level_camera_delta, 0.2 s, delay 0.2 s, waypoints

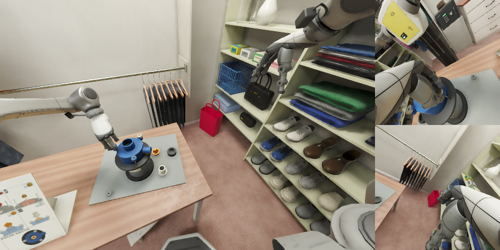R 261 172 399, 0 100 0, -13 0 99, 104, tips 9 -10 133, 25 112 135, 7 113 135, -11 113 131. L -353 470 365, 9 100 1, -61 5 79, 13, tips 16 -35 134, 26 -62 134, 7 -67 135, -10 -43 65. Base. Camera 700, 0 68 73, 100 0 0

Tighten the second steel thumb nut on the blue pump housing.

R500500499500500500500 L502499501509600502487t500486495i499501500m500507498r500499497 B500500500
